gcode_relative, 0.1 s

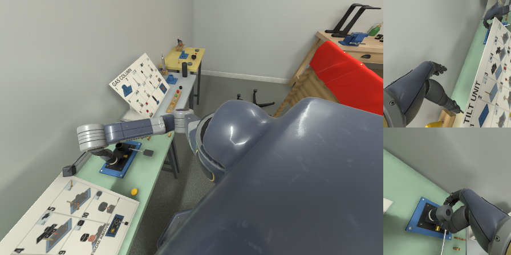R 534 -88 122, 3 -15 -99, 98 18 0, 39, tips 14 20 124, 24 73 125, 6 74 125, -10 43 56, -22 42 51. L 387 345 325, 0 0 -100, -94 35 0, 96, tips 15 12 123, 21 -106 124, 4 -106 125, -13 -107 122, -28 -104 102. Base. Head -57 50. Camera 74 -64 625, 34 -54 -77, -84 -54 0

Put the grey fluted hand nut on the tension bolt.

T1 G91 G1 X-0.2 Y0.1 Z-1.0 A0.0 B0.0 C1.0 S25.7
T1 M100 (thumb) -1.8 -9.1 1.0
T1 M100 (index) 1.1 6.0 0.0
T1 M100 (middle) 0.0 6.0 1.0
T1 M100 (ring) 0.1 -1.2 1.4
T1 M100 (little) -0.3 -1.1 -0.2
